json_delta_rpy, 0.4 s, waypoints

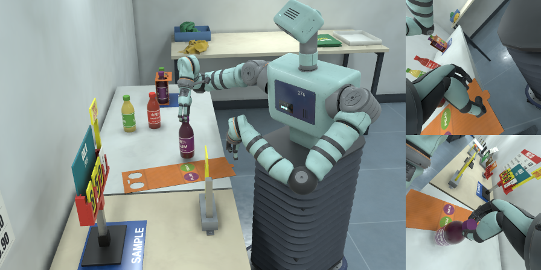R 396 -287 192, -1 -1 -100, 80 60 -2, 23, tips 13 21 104, 18 56 105, 3 58 105. L 284 -138 45, 0 0 -100, 39 92 0, 24, tips 13 -14 91, 13 -65 91, 5 -37 62. Base. Camera 1177 826 823, -54 -70 -46, -79 62 -2

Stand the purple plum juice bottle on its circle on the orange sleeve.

{"right": {"position": {"x": 45.8, "y": 76.6, "z": -3.9}, "rotation": {"roll": 0.5, "pitch": -0.5, "yaw": 1.4}, "grip": 0.11, "thumb": {"thumb_x": 1.9, "thumb_y": 21.7, "thumb_z": -7.8}, "index": {"index_x": -0.8, "index_y": -14.9, "index_z": -5.1}, "middle": {"middle_x": 0.4, "middle_y": -7.2, "middle_z": -2.6}}, "left": {"position": {"x": 0.1, "y": 0.3, "z": -0.4}, "rotation": {"roll": 0.1, "pitch": 0.2, "yaw": 0.3}, "thumb": {"thumb_x": -0.1, "thumb_y": 0.1, "thumb_z": 0.0}, "index": {"index_x": -0.1, "index_y": 0.7, "index_z": 0.2}, "middle": {"middle_x": 0.0, "middle_y": -0.3, "middle_z": 0.2}}, "base": {"forward": -0.2, "left": 0.2, "turn_left": 0.0}}
